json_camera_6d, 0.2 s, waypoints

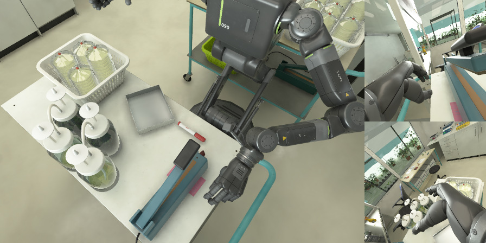R -208 -349 669, -19 97 -13, -95 -15 29, 96, tips 15 -12 123, 21 106 124, 4 106 125, -13 107 122, -28 104 102. L 88 217 709, -50 65 57, 35 -45 82, 28, tips 15 -25 124, 23 -68 125, 6 -68 125, -10 -40 66, -21 -39 60. Camera 1675, -1 -52 -85
{"right": {"position": [-0.208, -0.349, 0.669], "rotation": [-0.262, -0.180, -0.948, -0.946, -0.145, 0.289], "gripper": 0.096, "thumb": [0.015, -0.012, 0.123], "index": [0.021, 0.106, 0.124], "middle": [0.004, 0.106, 0.125], "ring": [-0.013, 0.107, 0.122], "little": [-0.028, 0.104, 0.102]}, "left": {"position": [0.088, 0.217, 0.709], "rotation": [-0.791, -0.611, 0.002, 0.352, -0.453, 0.819], "gripper": 0.028, "thumb": [0.015, -0.025, 0.124], "index": [0.023, -0.068, 0.125], "middle": [0.006, -0.068, 0.125], "ring": [-0.010, -0.040, 0.066], "little": [-0.021, -0.039, 0.060]}}

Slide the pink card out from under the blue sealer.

{"right": {"position": [-0.208, -0.349, 0.669], "rotation": [-0.262, -0.181, -0.948, -0.946, -0.145, 0.289], "gripper": 0.096, "thumb": [0.015, -0.012, 0.123], "index": [0.021, 0.106, 0.124], "middle": [0.004, 0.106, 0.125], "ring": [-0.013, 0.107, 0.122], "little": [-0.028, 0.104, 0.102]}, "left": {"position": [0.079, 0.232, 0.749], "rotation": [-0.775, -0.617, 0.138, 0.463, -0.405, 0.789], "gripper": 0.028, "thumb": [0.015, -0.025, 0.125], "index": [0.024, -0.069, 0.126], "middle": [0.006, -0.069, 0.125], "ring": [-0.010, -0.040, 0.065], "little": [-0.021, -0.039, 0.060]}}
